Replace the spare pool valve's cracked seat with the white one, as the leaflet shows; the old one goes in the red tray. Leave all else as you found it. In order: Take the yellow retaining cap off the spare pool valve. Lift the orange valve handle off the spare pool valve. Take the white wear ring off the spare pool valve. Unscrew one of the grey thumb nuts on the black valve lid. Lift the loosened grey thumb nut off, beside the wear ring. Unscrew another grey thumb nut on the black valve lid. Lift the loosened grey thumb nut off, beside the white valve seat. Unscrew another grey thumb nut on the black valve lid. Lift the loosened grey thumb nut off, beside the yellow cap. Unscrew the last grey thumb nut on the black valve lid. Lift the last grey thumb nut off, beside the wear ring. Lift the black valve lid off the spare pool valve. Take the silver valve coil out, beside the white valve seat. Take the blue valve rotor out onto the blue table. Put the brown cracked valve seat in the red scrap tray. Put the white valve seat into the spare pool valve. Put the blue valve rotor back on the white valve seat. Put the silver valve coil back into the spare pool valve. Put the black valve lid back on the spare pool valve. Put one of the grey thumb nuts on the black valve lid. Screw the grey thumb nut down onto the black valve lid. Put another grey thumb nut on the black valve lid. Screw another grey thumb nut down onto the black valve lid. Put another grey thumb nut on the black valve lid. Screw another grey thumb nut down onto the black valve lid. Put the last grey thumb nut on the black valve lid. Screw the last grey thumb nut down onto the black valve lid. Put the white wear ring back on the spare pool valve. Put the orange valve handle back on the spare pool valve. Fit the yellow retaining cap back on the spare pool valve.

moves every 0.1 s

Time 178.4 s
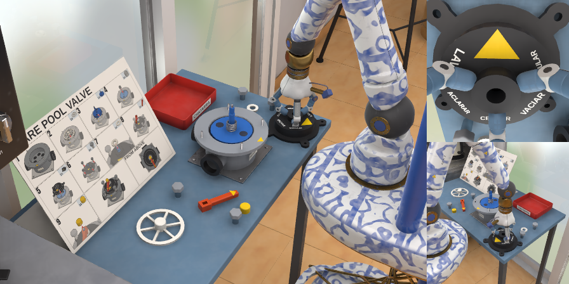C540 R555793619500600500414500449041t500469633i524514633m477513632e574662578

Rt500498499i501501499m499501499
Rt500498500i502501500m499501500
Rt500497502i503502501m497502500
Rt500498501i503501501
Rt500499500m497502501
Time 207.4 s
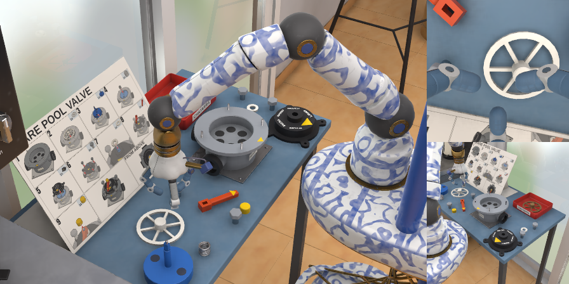C540 R473783527501600501429501430037t500474632i523513633m477513632e542680541

R484519480
R491515491
R496508497
hold
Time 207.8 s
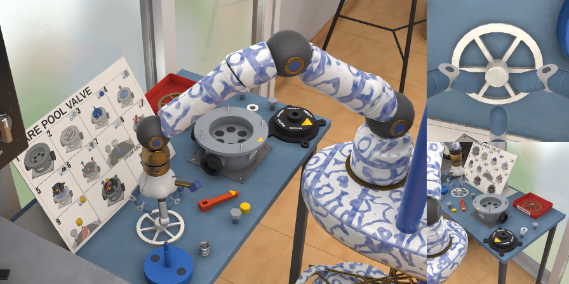C540 R468789521500600500430500429037t500474632i523513633m477513632e537687538

hold
hold
hold
hold
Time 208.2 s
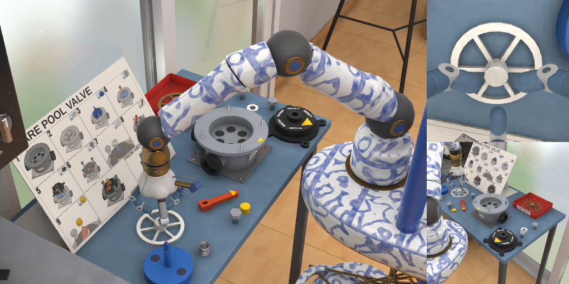C540 R468789521500600500430500429037t500474632i523513633m477513632e537686538

R500506501
R499513502500501500500
R499516502
R499516502500501500500t500503501i498498500m502499500
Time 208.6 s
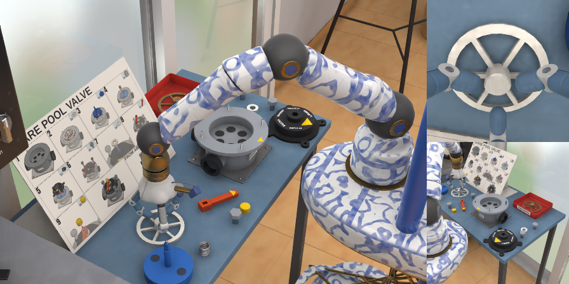C540 R468795521500600500429500430037t500474632i523513633m477513632e536689538

R499513501t500505501i496497500m504498500
R500510500i496497500m504498500
Rt500504500i495498500m504498500
R500501500t500503500i495498500m504497500
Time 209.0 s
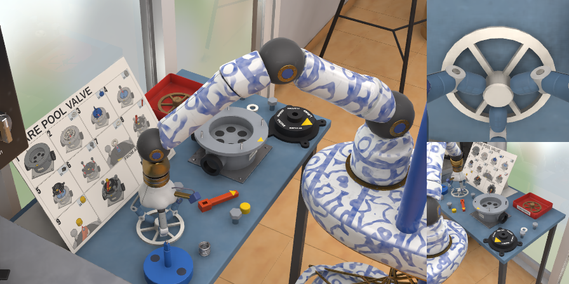C540 R468798521500600500429500430026t500479633i518511633m481511632e534691537

Rt500498500i498499500m504497500
Rt500499499i499499499m501500500
Rt500503497i495497496m504498497
Rt500506497i491495495m507496495
Ri492496495
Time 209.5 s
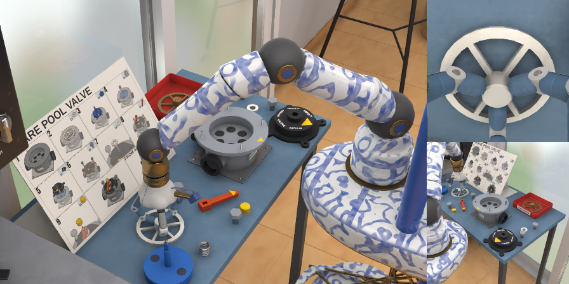C540 R468798521500600500429500430023t500479632i517509632m483509632e534691537

Ri493496496
R500498500
R501490501
R502481503500501500500
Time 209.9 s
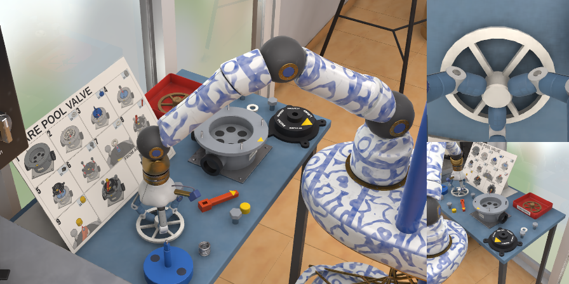C540 R468796522500600500429500430023t500479632i517509632m483509632e535690537

R506474509500502500500
R512469517500502500500
R518467528500503500500t500505497i493496496m507497496
R523468535500504499500e526471514
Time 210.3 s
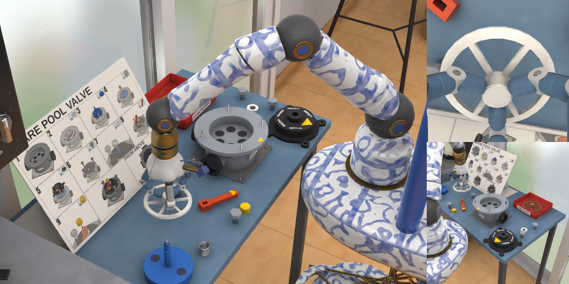C540 R474782531499600500426499433023t500480632i517509632m483509632e542680542

R526472540500504499500t500506497i492495495m508496495
R528476542500504499500i491495494m509496494
R530479544500505499500t500507496i490494494m510495494
R530482544500505499500
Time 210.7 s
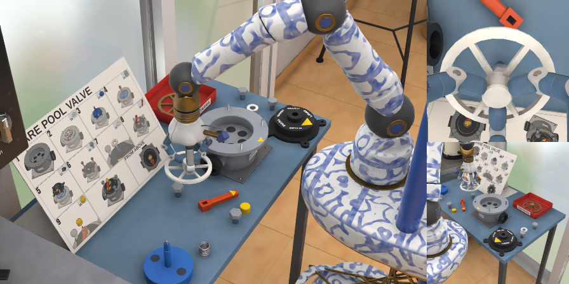C540 R486772550499600499422499438023t500480632i516509632m483509631e554669550

R530485545501504499500
R530488547501504499500
R531491547500504499500
R531494547500504499500
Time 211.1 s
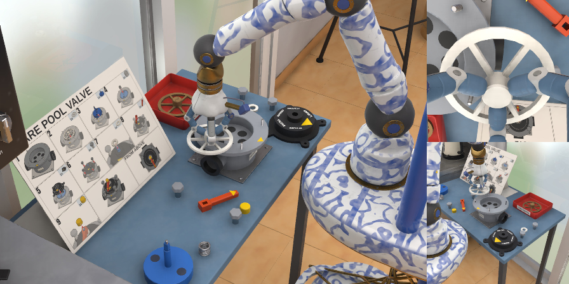C540 R498767570500600499418499443023t500480632i516509632m483509631e566662557

R530499545500505499500
R528504542501505499500
R522509533501503500500
R515513523500502500500
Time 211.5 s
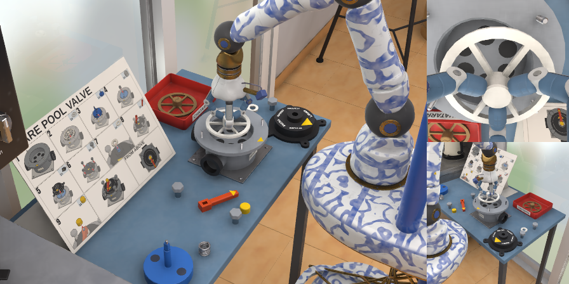C540 R509770587499600500415499448023t500480632i516509632m483509631e571660562

R508515513t500505497i492495495m508497496
R503514506501501499500t500504498i493496496m506498497
R501508502
hold
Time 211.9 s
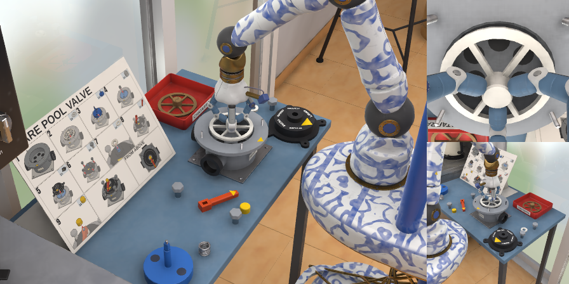C540 R510775589500600500414500449023t500480632i516510632m483510632e569661563

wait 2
R500500499
R500501499500498500500
R500502499
R500503499
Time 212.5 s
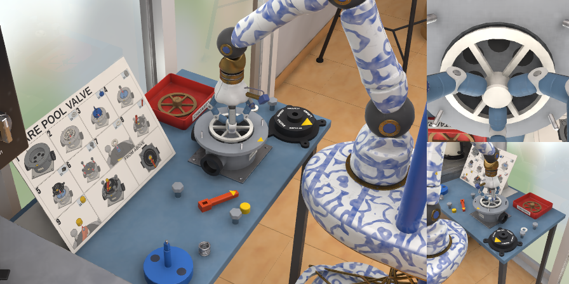C540 R510775589500600500415500447023t500480632i516510632m483510632e568662563

R500504500
R500505500
R500505500
R500504500
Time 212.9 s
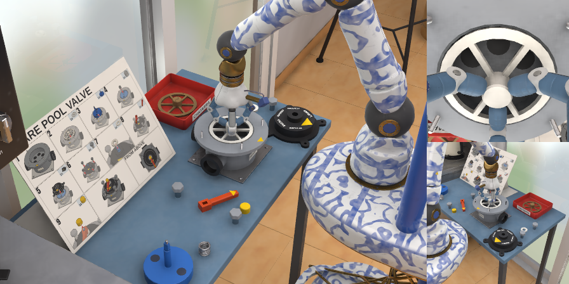C540 R510778589500600500415500447023t500480632i516510632m483510632e567662564

R500504500
R501505500
R501505500
R500505500
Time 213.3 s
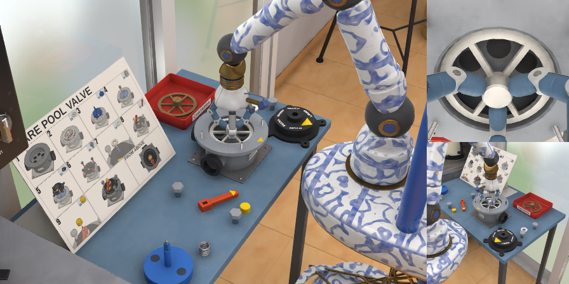C540 R510780589500600500415500447023t500480632i516510632m483510632e566663564

R500505500
R500505500
R500504500
R500504500
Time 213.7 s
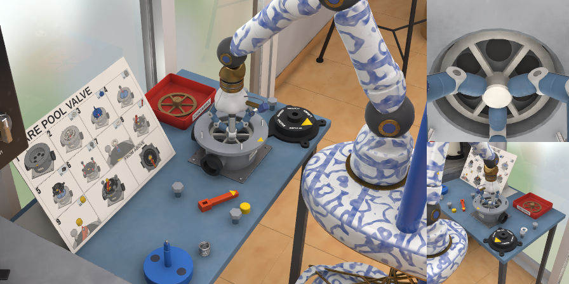C540 R510782589500600500415500447023t500480632i516510632m483510632e564663564

R500505500
R500505500t500505497m507497497
R500503500e497501497
hold
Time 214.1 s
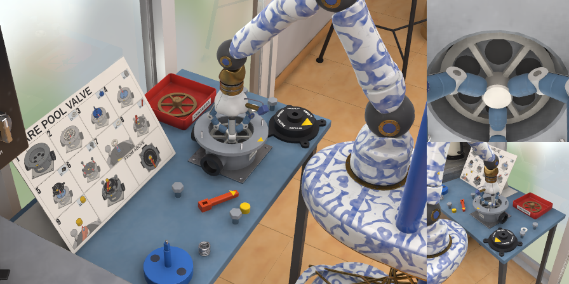C540 R510784589500600500415500447023t500480631i516510632m483510632e563664564

Rt500506497i491495495m508496496
Ri490495494m509496495
Ri490494494m510496495
R500502500500499500500t500503498i495497497m505498497
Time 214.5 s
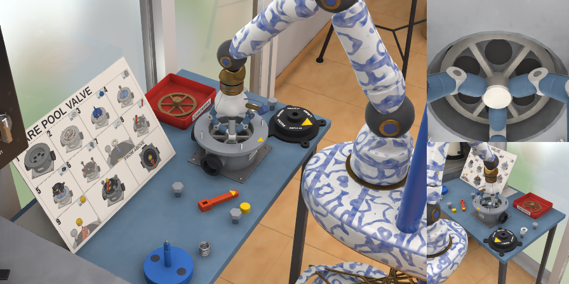C540 R510784589500600500415500447023t500480631i516510632m483510631e563664564

Rt500499500i500499500m500500501
R501501500500499500500i501500500m499500500
Rt500499500i501501500m499501500
R500501500t500498500i502501500m498501500
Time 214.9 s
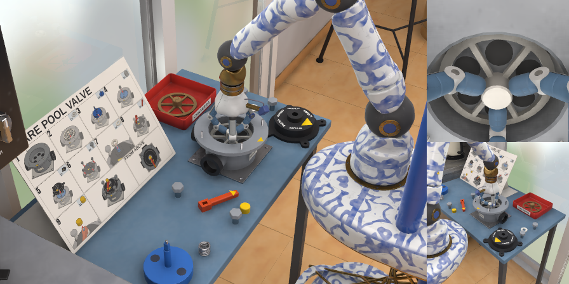C540 R510784589500600500416500446026t500478631i518510632m482510632e563664564

Rt500497500i502502500m498501500
R500495500t500497500i503502500m497501500
R500486500500501500500m498501500
R500480499t500502501i500500501m500500501
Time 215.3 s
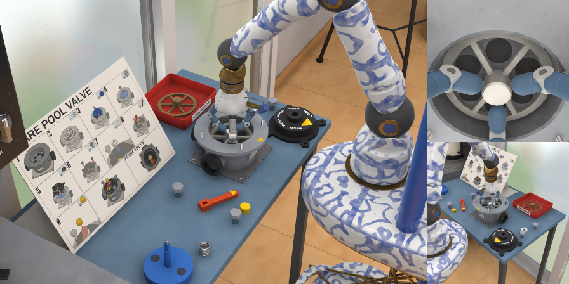C540 R510781589500600500415500447032t500475631i520512632m479512632e565663563

R500480498t500502501
R496483491
R492487480
R488489468500501500500
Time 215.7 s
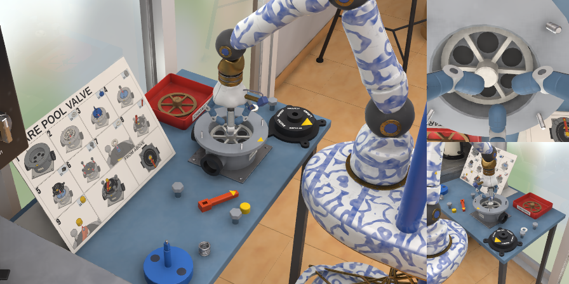C540 R509774584500600500415500447030t500477632i520512633m480511633e569661561

R484491458
R481492451499501500500
R480494449
R481495448500501500500
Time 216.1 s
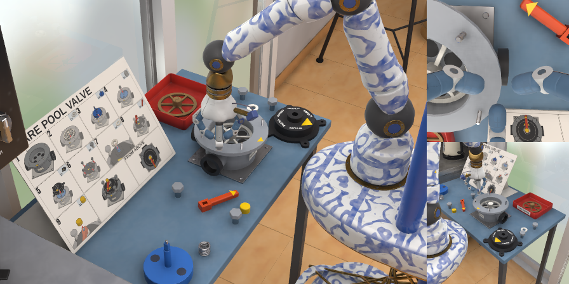C540 R501770564500600500414500448030t500477632i520512633m480511633e568661555

R481496448500501500500
R480497448500501500500
R480498449499501501500
R481498449499501501500
